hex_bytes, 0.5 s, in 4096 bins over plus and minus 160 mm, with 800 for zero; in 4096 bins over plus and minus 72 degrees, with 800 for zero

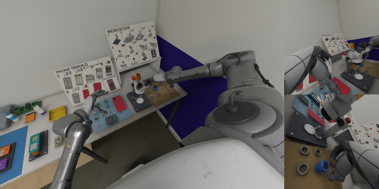R 117 662 663, -4 94 34, -98 -9 16, 56, tips 13 15 134, 26 87 136, 7 87 136, -11 43 71. L -216 521 372, 48 73 48, 9 50 -86, 104, tips 9 10 133, 25 -112 135, 7 -113 135, -11 -113 131. Base. Head -29 50. Camera 744, 0 77 64, 100 0 0

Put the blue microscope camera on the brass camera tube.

8867E096A7F28058059FA81687980080077E80080078B800800800800800800800800800800000800800800800800800800800800800800800800800800800800
